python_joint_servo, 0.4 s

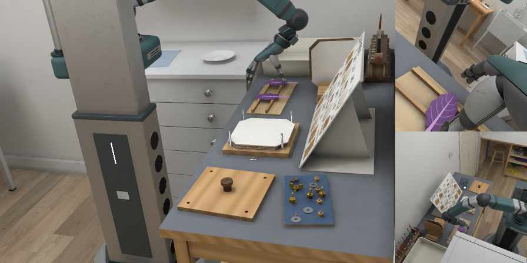R joints 69 64 70 84 -163, 206 -458 80, -18 -2 -98, -13 99 0, 96, tips 15 -12 123, 21 106 124, 4 106 126. Torso joints 723. Base. Camera -1397 -847 711, 83 35 -44, 33 -94 -12
arm.servo_j([1.212, 1.118, 1.220, 1.472, -2.852])
arm.gripper.move(0.096)
arm.move_thumb(0.015, -0.012, 0.123)
arm.move_index(0.021, 0.106, 0.124)
arm.move_middle(0.004, 0.106, 0.126)
torso.move(0.723)
base.move(0.000, 0.000, 0.000)

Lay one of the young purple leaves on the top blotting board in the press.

arm.servo_j([1.210, 1.165, 1.189, 1.458, -2.851])
arm.move_thumb(0.015, -0.011, 0.123)
arm.move_index(0.021, 0.105, 0.124)
